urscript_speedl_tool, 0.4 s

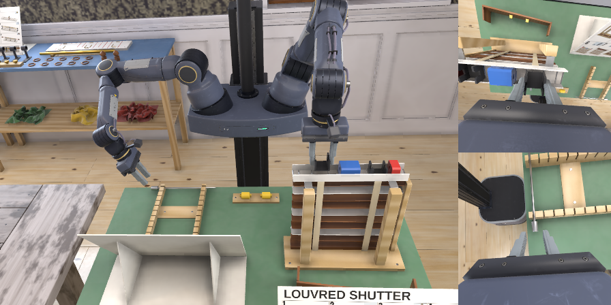R -382 955 1170, 47 88 -3, -6 0 -100, 34. L 202 664 853, 0 100 0, -100 0 7, 39. Base. Camera 1019, -4 59 81, 100 7 0

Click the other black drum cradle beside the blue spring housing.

speedl(in_tool([0.000, 0.000, 0.000, 0.00, 0.00, 0.00]), a=5) # right
rq_move(176) # right
speedl(in_tool([0.000, -0.001, 0.010, 0.00, 0.00, 0.00]), a=5) # left
rq_move(186) # left
set_base([0.000, 0.000, 0.000])
